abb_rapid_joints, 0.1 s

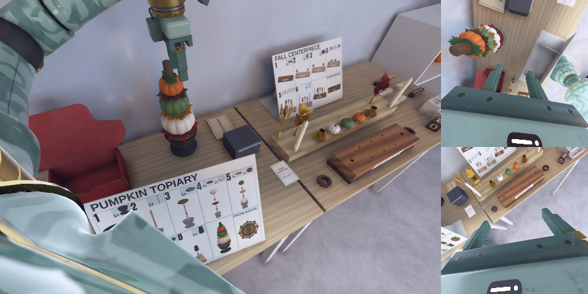R joints 89 61 -76 84 -104 72 -34, 598 -346 1209, 53 36 -76, 57 -82 0, 110. L joints 89 65 -66 101 146 -141 -120, 433 377 1216, 1 0 -100, -51 -86 -1, 52. Torso joints 443. Base. Head 33 50. Camera 100 42 1476, 54 35 -77, 54 -84 0
T_ROB_R: MoveAbsJ [89.1,61.4,-76.2,84.1,-103.9,71.6,-33.8], vmax, fine, tool0;
T_ROB_R: g_MoveTo 109.9;
T_ROB_L: MoveAbsJ [89.0,65.1,-66.3,101.5,146.5,-141.0,-119.8], vmax, fine, tool0;
T_ROB_L: g_MoveTo 51.6;
Set_torso [443.2];
Set_base [0.0,0.0,0.0];
Set_head [33.0,49.9];

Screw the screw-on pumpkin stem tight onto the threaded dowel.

Stop;
